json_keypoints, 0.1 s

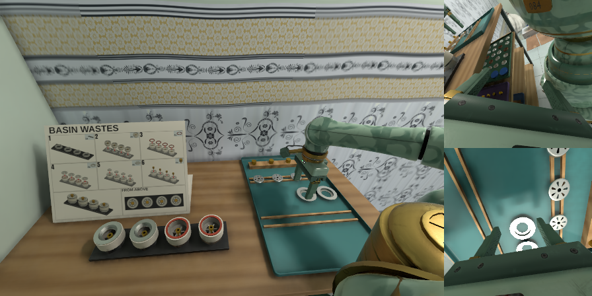R 310 -568 60, 0 0 -100, 80 -61 0, 75. L 272 37 -19, -35 -82 -45, -53 57 -63, 110. Base. Head -43 33. Camera 168 -61 506, 61 -57 -54, -68 -73 0
{"right": {"points": [309.3, -567.7, 180.4, 271.7, -538.9, 60.3, 347.4, -596.6, 60.5]}, "left": {"points": [313.6, 135.4, 35.7, 237.5, 73.8, -59.4, 306.2, -0.2, 22.4]}, "base": [0.0, 0.0, 0.000], "head": [-0.749, 0.575]}

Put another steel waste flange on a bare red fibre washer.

{"right": {"points": [298.4, -591.8, 169.2, 260.9, -562.9, 49.1, 336.1, -621.2, 49.3]}, "left": {"points": [313.9, 135.3, 35.8, 237.8, 73.8, -59.4, 306.5, -0.3, 22.5]}, "base": [0.0, -0.1, 0.000]}
